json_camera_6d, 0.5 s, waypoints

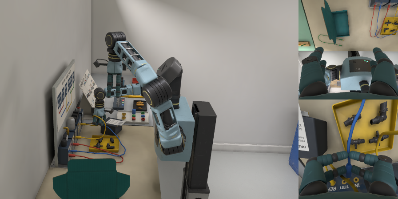R -318 172 2142, -5 94 35, -18 33 -93, 0, tips 19 -7 109, 19 8 109, -19 13 109, -19 -10 107. L -154 -43 1471, -6 93 35, -3 -36 93, 112, tips 19 66 131, 19 -66 131, -19 -66 131, -19 66 131. Base. Camera 1032, 6 -93 -35
{"right": {"position": [-0.318, 0.172, 2.142], "rotation": [0.983, 0.107, -0.149, -0.177, 0.334, -0.926], "gripper": 0.000, "thumb": [0.019, -0.007, 0.109], "index": [0.019, 0.008, 0.109], "middle": [-0.019, 0.013, 0.109], "ring": [-0.019, -0.010, 0.107]}, "left": {"position": [-0.154, -0.043, 1.471], "rotation": [-0.997, -0.048, -0.055, -0.035, -0.356, 0.934], "gripper": 0.112, "thumb": [0.019, 0.066, 0.131], "index": [0.019, -0.066, 0.131], "middle": [-0.019, -0.066, 0.131], "ring": [-0.019, 0.066, 0.131]}, "base": [0.000, 0.000, 0.000]}

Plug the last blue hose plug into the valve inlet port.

{"right": {"position": [-0.372, 0.218, 2.156], "rotation": [0.996, 0.038, 0.075, 0.057, 0.355, -0.933], "gripper": 0.000, "thumb": [0.019, 0.010, 0.091], "index": [0.019, -0.015, 0.081], "middle": [-0.019, -0.012, 0.081], "ring": [-0.019, 0.012, 0.083]}, "left": {"position": [-0.153, -0.043, 1.471], "rotation": [-0.997, -0.046, -0.055, -0.035, -0.357, 0.934], "gripper": 0.112, "thumb": [0.019, 0.066, 0.131], "index": [0.019, -0.066, 0.131], "middle": [-0.019, -0.066, 0.131], "ring": [-0.019, 0.066, 0.131]}, "base": [0.001, 0.000, 0.001]}
